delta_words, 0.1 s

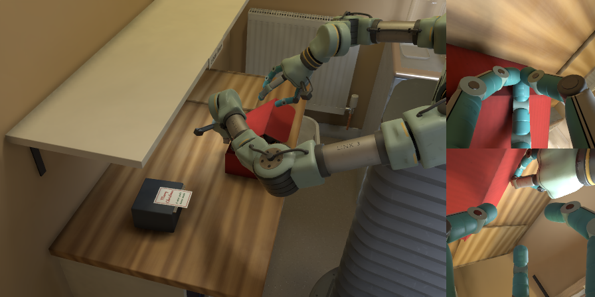R 137 648 1029, -60 79 17, -76 -62 21, 56, tips 0 -36 146, 31 18 146, -31 18 146. L 22 808 1059, 5 81 58, -79 -33 52, 0, tips 0 8 146, 6 -5 147, -7 -3 146. Base. Camera 886, 0 64 77, 100 -1 0

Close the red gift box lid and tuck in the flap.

R right 2 up 1 open 1t500500500i500500500m500500500 L left 3 near 4 tipaway 0t500496498i495502498m504500498 B500500500
